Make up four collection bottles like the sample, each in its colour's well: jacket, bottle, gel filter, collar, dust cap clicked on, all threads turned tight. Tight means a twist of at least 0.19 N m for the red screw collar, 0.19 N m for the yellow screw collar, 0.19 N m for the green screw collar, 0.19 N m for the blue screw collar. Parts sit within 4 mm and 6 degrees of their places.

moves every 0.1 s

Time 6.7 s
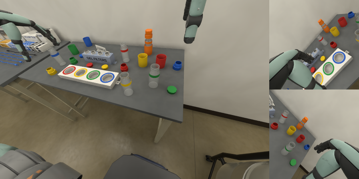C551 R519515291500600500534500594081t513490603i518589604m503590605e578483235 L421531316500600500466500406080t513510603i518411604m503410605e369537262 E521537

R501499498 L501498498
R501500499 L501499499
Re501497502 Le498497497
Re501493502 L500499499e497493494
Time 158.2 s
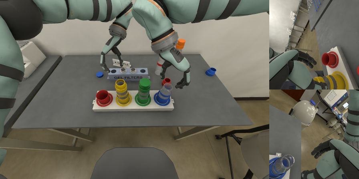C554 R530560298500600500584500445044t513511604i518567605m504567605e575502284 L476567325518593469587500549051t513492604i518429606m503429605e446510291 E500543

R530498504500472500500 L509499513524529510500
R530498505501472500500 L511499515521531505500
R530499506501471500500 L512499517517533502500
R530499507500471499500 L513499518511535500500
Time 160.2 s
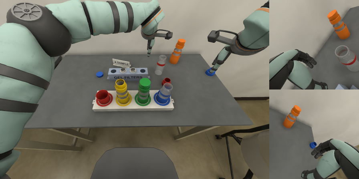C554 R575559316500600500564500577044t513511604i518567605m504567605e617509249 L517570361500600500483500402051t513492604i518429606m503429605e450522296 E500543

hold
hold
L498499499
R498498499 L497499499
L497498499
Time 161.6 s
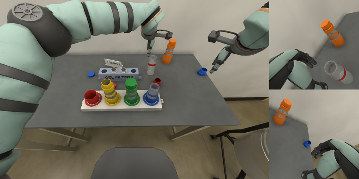C554 R575560316499600500564500576044t513511604i518567605m504567605e617509249 L517571361500600500483500402051t513492604i518429606m503429605e450522296 E500543

B500472500
hold
hold
hold
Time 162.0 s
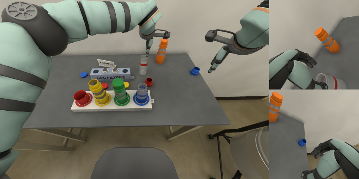C554 R573559316500600500564500577044t513511604i518567605m504567605e615508250 L515570361500600500483500401051t513492604i518429606m503429605e447522296 E500543

hold
hold
hold
hold
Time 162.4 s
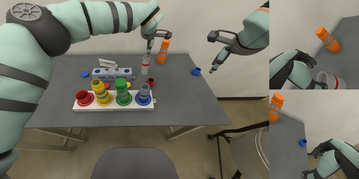C554 R575560316499600500564500577044t513511604i518567605m504567605e617509249 L517571361500600500483500402051t513492604i518429606m503429605e449522296 E500543

hold
hold
hold
L496502499
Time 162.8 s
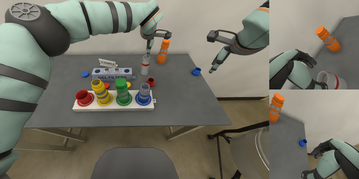C554 R575559316500600500564500577044t513511604i518567605m504567605e618509249 L517570361500600500483500402051t513492604i518429606m503429605e450522296 E500543

L493506499
L493507499
L494506499
L496503499
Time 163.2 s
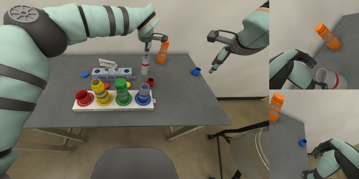C554 R575559316500600500564500577044t513511604i518567605m504567605e617509249 L514574361500600500483500402051t513492604i518429606m503429605e447523297 E500543

hold
hold
hold
hold
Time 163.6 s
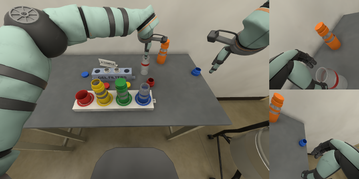C554 R575559316500600500564500577044t513511604i518567605m504567605e617509249 L514574361500600500483500402051t513492604i518429606m503429605e447523297 E500543

L499501500
L499505500
L499510500
L499513500t500497500i500502500m500503500
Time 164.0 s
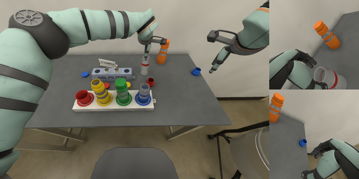C554 R575559316500600500564500577044t513511604i518567605m504567605e617509249 L514577362500600500483500402051t513492604i518429606m503429605e447525297 E500543

L499510499t500495500i500504500m500505500
L498506498t500495500i500504500m500505500
L498502498t500495500i500505500m500505500
Lt500496500i500505500m500505500
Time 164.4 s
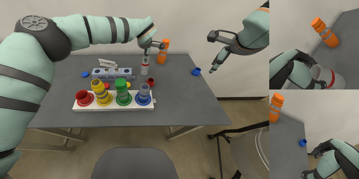C554 R575559316500600500564500577044t513511604i518567605m504567605e617509249 L514581362500600500483500402041t513487604i518433606m503434605e447527298 E500543

Lt500496500i500505500m500505500
Lt500496500i500506500m500505500
Lt500501500i500506500m500503500
Lt500497499i500503499m500501499
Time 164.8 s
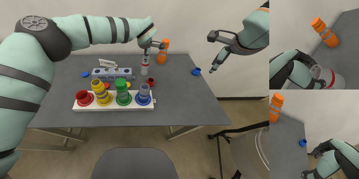C554 R575559316500600500564500577044t513511604i518567605m504567605e617509249 L514581362500600500483500402034t513486605i518439606m503439606e447527298 E500543

Lt500488498i500506498m500503499
Lt501480496i500509497m500504498
Lt502480496i499511498m500505499
Li499512497m500507498
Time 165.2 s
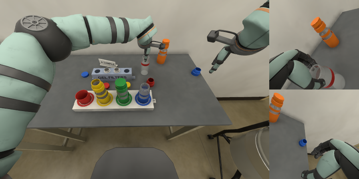C554 R575559316500600500564500577044t513511604i518567605m504567605e617509249 L514581362500600500483500402031t513483604i518439605m503439605e447527298 E500543

hold
Li500513497
Li500512497
L500498499
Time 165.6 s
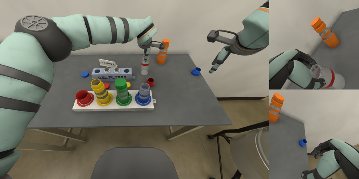C554 R575559316500600500564500577044t513511604i518567605m504567605e617509249 L514581362500600500483500402031t513483604i518440605m503440605e447527298 E500543

hold
hold
hold
L499494498
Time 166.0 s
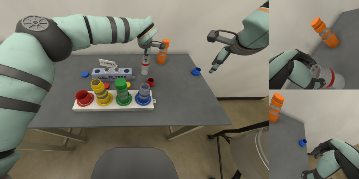C554 R575559316500600500564500577044t513511604i518567605m504567605e617509249 L514581362500600500483500402031t513483604i518440605m503440605e447527298 E500543

L498487498
L498474498
L496463498500498500500
L486457496500494500500
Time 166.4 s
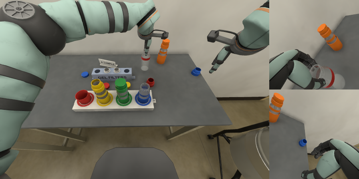C554 R575559316500600500564500577044t513511604i518567605m504567605e617509249 L513568361500600500485500401031t513483604i518440605m503440605e447521296 E500543

L474458493500490500500
L461469490500484500500
L452481487500479500500
L449490483500477500500
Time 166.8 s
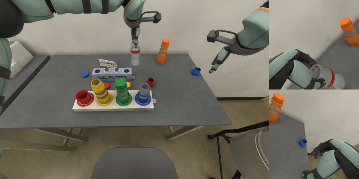C554 R575559316500600500564500577044t513511604i518567605m504567605e617509249 L495557357501600500511500401031t513483604i518440605m503440605e437510292 E500543

L449496480500477501500
L450499478499476501500
L452499476499475501500
L453499473499475501500
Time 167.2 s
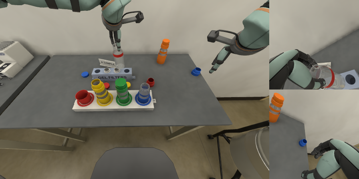C554 R575559316500600500564500577044t513511604i518567605m504567605e617509249 L474557347500600501546500411030t513483604i518440605m503440605e424503285 E500543

L454499471499476500500e475492486
L455499468499476500500t501481495e475494486
L456499466499475501500
L459499464499475501500
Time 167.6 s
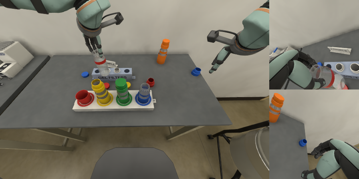C554 R575560316500600500564500577044t513511604i518567605m504567605e618509249 L455557333501600501575500434030t513483604i518440605m503440605e412499278 E500543

L462500462499476501500
L463499460499476501500
L465499458499476501500
L468500458499477501500
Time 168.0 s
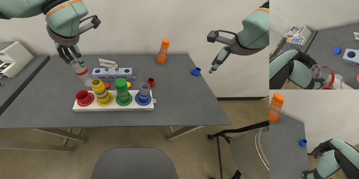C554 R575560316500600500564500577044t513511604i518567605m504567605e617509250 L440557316501600501594500465030t513483604i518440605m503440605e402496269 E500543

L473501462499480501500
L482504473499486501500
L490507484499492501500
L496505493
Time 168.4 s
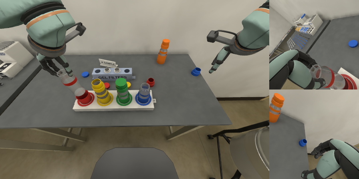C554 R575559316500600500564500577044t513511604i518567605m504567605e618509250 L433559306500600500598500482030t513483604i518440605m503440605e396497263 E500543

L499501498500499500500
L499499499500499500500
hold
hold
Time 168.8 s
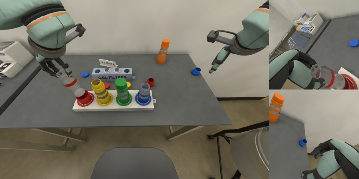C554 R575560316500600500564500577044t513511604i518567605m504567605e617509250 L433559306500600500599500483030t513483604i518440605m503440605e396497263 E500543

L501499498
L502500498
L503504497
L503510497
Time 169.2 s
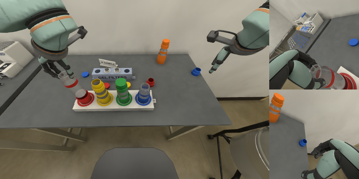C554 R575560316500600500564500577044t513511604i518567605m504567605e617509250 L434561305500600500599500483030t513483604i518440605m503440605e396497264 E500543

L501516498
L500520498
L499521498
L499521499
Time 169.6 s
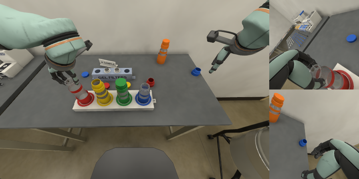C554 R575560316500600500564500577044t513511604i518567605m504567605e617509250 L434569305500600500599500483030t513483604i518440605m503440605e396501268 E500543

L500521499
L500519499
L500514499
L500507498t500486497i499509498m501505499
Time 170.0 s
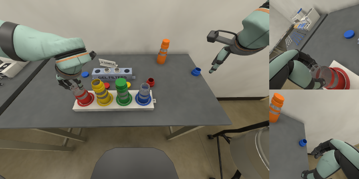C554 R575560316500600500564500577044t513511604i518567605m504567605e617509250 L434579305500600500599500483030t513483604i518440605m503440605e396505272 E500543

Lt500495500i500503500m500502500
L499498499t500501500i500499500m500499500
Lt500501500i500499500m500499500
Lt500501500i500498500m500498500
Lt500502500i500498500m500498500
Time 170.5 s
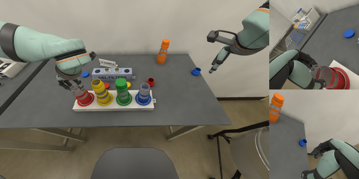C554 R575560316500600500564500577044t513511604i518567605m504567605e617509250 L434579305500600500599500483035t513486605i518438605m503438605e396505273 E500543

Lt500505500i500494500m500494500
Lt500505500i500494500m500494500
hold
hold
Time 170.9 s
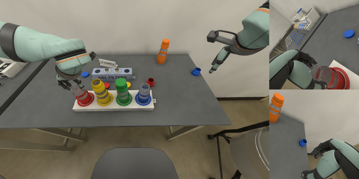C554 R575560316500600500564500577044t513511604i518567605m504567605e617509250 L434579305500600500599500483046t513490605i518431605m503431605e396505273 E500543

hold
L500499499
hold
L500499499
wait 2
R495498500500499500500 L500497499
R489499502500498500500 L500493499
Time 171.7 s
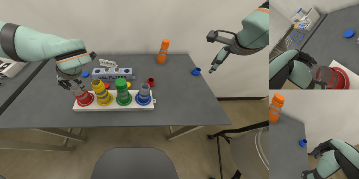C554 R574559316500600500564500577044t513511604i518567605m504567605e617509250 L434579305500600500599500483047t513491605i518431605m503431605e396505273 E500543

R476499507500496500500 L499485499500501500500
R462498512500493500500 L497478500500502500500t500498500
R454498514500491500500 L490472502500506500500i500501500m500501500
R451498514500491500500 L483468505500511500500
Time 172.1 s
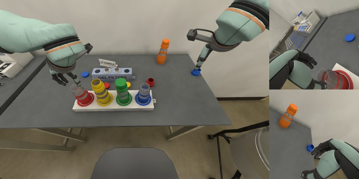C554 R559560321500600499556500583044t513511604i518567605m504567605e608504261 L432570306500600500598500478045t513489605i518431605m503431605e394501267 E500543

R450498514501490500500 L476471507500516500500
R451498514501490501500 L469478509500520500500
R451498515500490501500 L465486511501523500500
R451499516500490501500 L464493512501525500500
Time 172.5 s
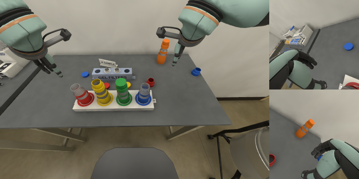C554 R538559328500600499544501590044t513511604i518567605m504567605e593501274 L420560310501600500587499451044t513489605i518432605m503432606e383504252 E500543

R451499516501491501500 L466497511500524501500e471530472
R452499515501491500500 L469498510500521501500
R453503515501490500500 L478498507500515501500
R453508515501490501500 L488497503501510500500
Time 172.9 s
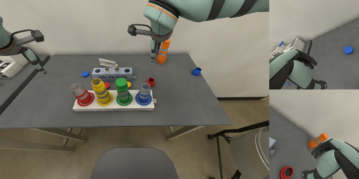C554 R516560335501600499531500595044t513511604i518567605m504567605e577502283 L407559315500600499568499426044t513489605i518432605m503432606e373515241 E500543

R456516514501491501500 L496498501
R458523513501491501500
R459526513501492501500
R459526514501492501500
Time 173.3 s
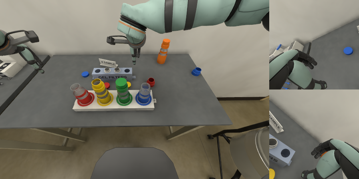C554 R499568341501600499519501598044t513511604i518567605m504567605e561509292 L405559315500600500564500424044t513489605i518432605m503432606e372516239 E500543

R459526513501491501500
R459526513501491501500
R461525513501492501500
R464524512501493501500
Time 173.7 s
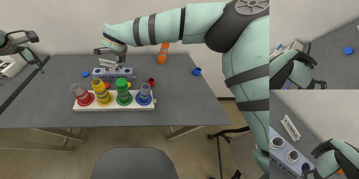C554 R478582348500600499505501600044t513511604i518567605m504567605e544520296 L405559315500600500565500424044t513489605i518432605m503432606e372516239 E500543

R475517508501495501500
R487508504501497500500
R495502501501498500500
hold
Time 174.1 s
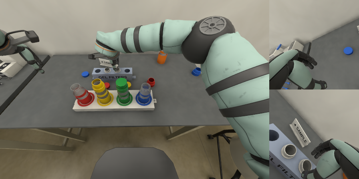C554 R470588351501600500500500600044t513511604i518567605m504567605e537526296 L406559315500600500565500424044t513489605i518432605m503432606e372516239 E500543

hold
hold
hold
hold
R503498499
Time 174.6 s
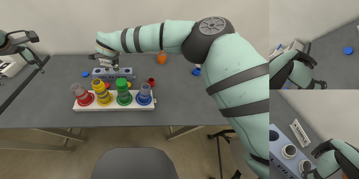C554 R470588351500600500500500600044t513511604i518567605m504567605e537527296 L405559315500600500565500424044t513489605i518432605m503432606e372516239 E500543

R504498499 L502497498
hold
hold
hold
R501501499
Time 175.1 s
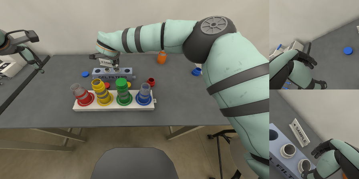C554 R471587351500600500500500600044t513511604i518567605m504567605e538526296 L406559315500600500565500424044t513489605i518432605m503432606e372516239 E500543

R501504499
R501508499
R501511498t500503500i500497500m500497500
R501509498t500505500i500495500m500495500
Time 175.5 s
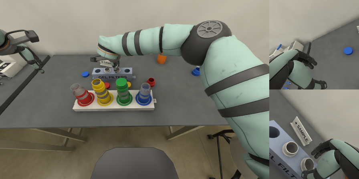C554 R471592351500600500500500600043t513512604i518567605m504567605e537529297 L406559315500600500565500424044t513489605i518432605m503432606e372516239 E500543

R501504499t500505500i500495500m500495500
Rt500504500i500495500m500495500
R502499499t500504500i500495500m500495500
Rt500504500i500495500m500495500
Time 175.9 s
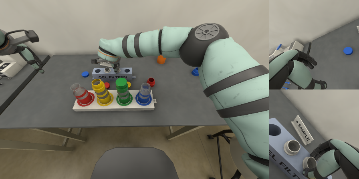C554 R471593351500600500500500600031t513517604i518560605m504560605e537529297 L406559315500600500565500424044t513489605i518432605m503432606e372516239 E500543

Rt500504500i500495500m500495500
Rt500499500i500495500m499500500
Rt500501500i500499500m500499500
Rt500507499i500497499m500498499
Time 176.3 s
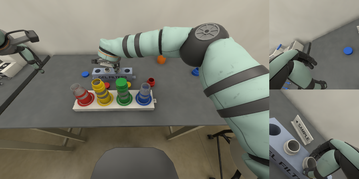C554 R471593351500600500500500600028t513517605i518556606m503558605e537529297 L406559315500600500565500424044t513489605i518432605m503432606e372516239 E500543

Rt501514497i500494498m500496499
R501498498t500508498i500497499m500498499
R501494498t501508498i500496499m500497499
R501487499t501509498i499494498m500496498
